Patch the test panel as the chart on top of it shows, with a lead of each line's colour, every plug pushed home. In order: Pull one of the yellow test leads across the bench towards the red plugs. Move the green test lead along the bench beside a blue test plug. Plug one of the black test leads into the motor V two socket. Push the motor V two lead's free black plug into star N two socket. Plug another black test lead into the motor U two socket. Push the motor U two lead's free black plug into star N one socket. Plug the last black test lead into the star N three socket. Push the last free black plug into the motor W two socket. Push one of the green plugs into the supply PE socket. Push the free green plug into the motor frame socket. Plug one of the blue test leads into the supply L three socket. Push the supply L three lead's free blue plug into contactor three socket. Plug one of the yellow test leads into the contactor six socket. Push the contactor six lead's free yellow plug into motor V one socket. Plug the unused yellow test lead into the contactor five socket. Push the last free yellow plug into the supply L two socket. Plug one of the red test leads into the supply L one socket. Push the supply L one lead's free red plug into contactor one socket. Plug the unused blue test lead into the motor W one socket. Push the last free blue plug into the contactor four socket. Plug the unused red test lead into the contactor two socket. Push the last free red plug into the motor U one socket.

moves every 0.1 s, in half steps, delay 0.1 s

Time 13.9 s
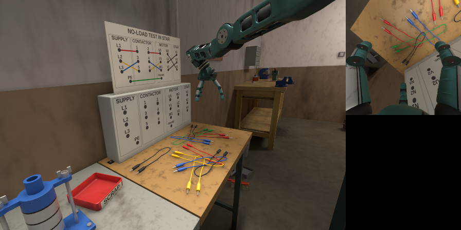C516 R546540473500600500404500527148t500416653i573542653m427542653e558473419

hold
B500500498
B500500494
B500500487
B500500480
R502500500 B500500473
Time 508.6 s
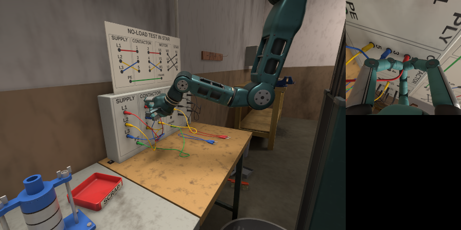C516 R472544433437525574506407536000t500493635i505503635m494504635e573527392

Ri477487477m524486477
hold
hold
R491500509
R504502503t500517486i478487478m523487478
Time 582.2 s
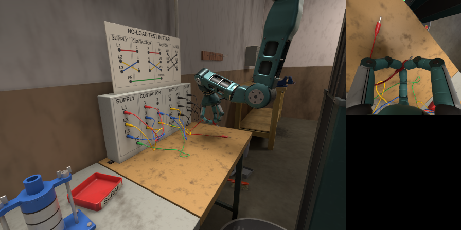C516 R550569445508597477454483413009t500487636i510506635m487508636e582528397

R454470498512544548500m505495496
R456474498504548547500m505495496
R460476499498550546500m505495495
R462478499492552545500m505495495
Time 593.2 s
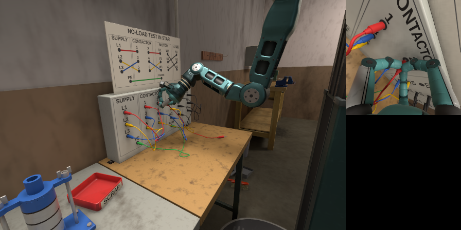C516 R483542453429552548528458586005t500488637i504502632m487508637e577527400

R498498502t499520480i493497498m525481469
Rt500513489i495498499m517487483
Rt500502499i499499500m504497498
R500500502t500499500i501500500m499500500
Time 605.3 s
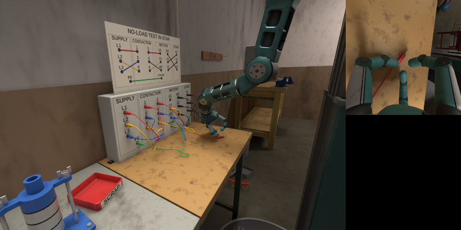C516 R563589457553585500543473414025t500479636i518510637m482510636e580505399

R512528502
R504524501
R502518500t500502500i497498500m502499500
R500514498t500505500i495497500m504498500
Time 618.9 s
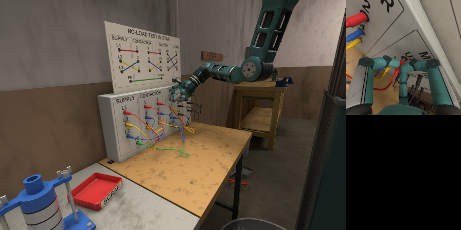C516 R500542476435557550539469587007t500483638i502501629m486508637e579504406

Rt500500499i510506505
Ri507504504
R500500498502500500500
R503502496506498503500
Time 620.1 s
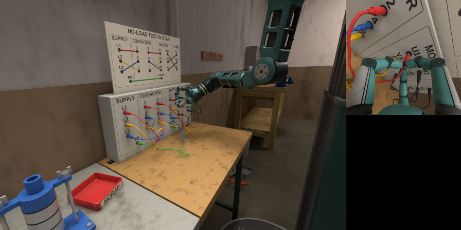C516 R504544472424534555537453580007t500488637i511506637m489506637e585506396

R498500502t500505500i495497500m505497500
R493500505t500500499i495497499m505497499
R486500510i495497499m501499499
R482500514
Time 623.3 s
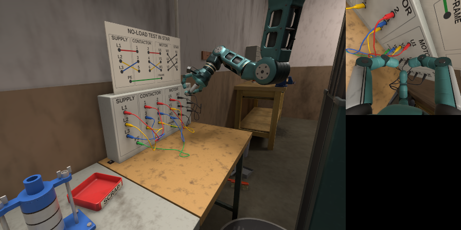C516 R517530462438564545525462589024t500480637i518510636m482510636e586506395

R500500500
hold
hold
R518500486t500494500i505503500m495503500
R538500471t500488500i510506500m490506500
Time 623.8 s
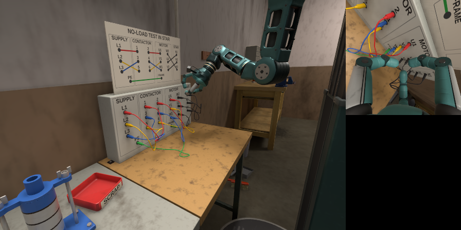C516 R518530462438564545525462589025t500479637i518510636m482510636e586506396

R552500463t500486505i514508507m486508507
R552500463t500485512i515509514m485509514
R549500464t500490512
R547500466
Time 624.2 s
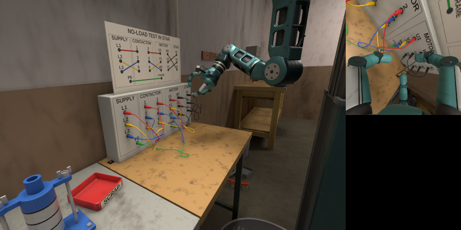C516 R528530455438564545525462589061t500462645i534520647m466520646e590506387

R547500466
R545500468
R529500478
Rt500498500
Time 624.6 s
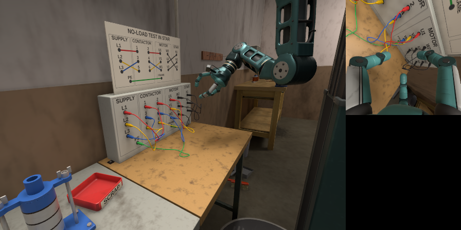C516 R537530448438564545525462589068t500459650i537522650m463521650e592505377

hold
hold
hold
hold
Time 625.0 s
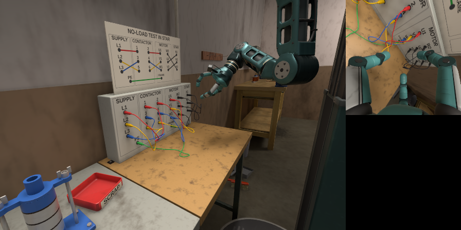C516 R538530447438564545525462589069t500458650i537521650m463521650e592505375

hold
hold
hold
hold
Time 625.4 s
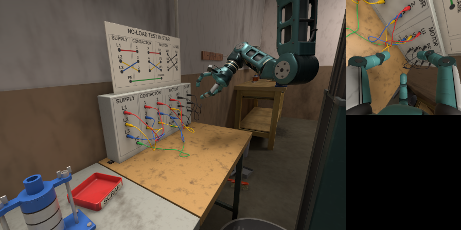C516 R538530447438564545525462589069t500458650i537521650m463521650e592505375

hold
hold
hold
hold
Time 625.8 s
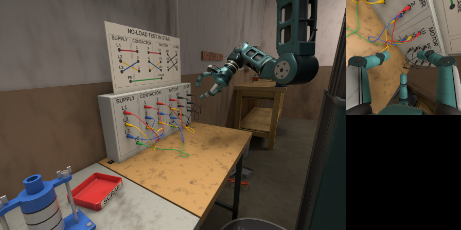C516 R538530447438564545525462589069t500458650i537521650m463521650e592505375

hold
hold
hold
hold
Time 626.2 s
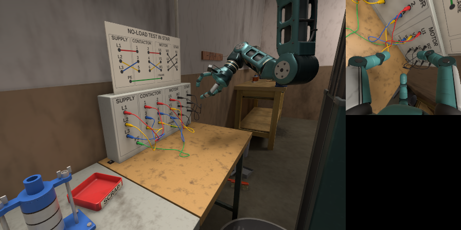C516 R538530447438564545525462589069t500458650i537521650m463521650e592505375

done
